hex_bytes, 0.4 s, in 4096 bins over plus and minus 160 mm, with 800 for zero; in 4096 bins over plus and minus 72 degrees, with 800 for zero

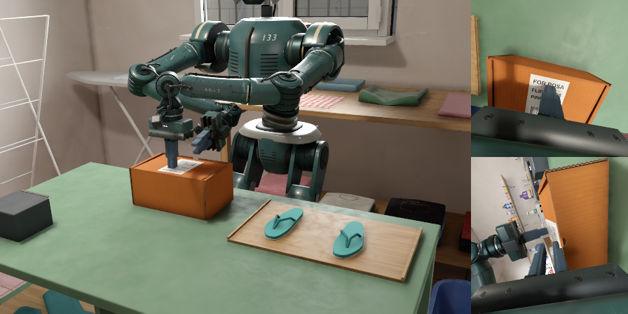R -121 428 1333, -45 22 -86, 12 98 19, 14. L -179 436 1225, -2 100 -3, -89 0 47, 0. Base. Camera 565, -1 33 95, 100 3 0

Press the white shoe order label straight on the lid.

A1B7D96FA7FA7797E2DF16488037F8800800800FF5800800800
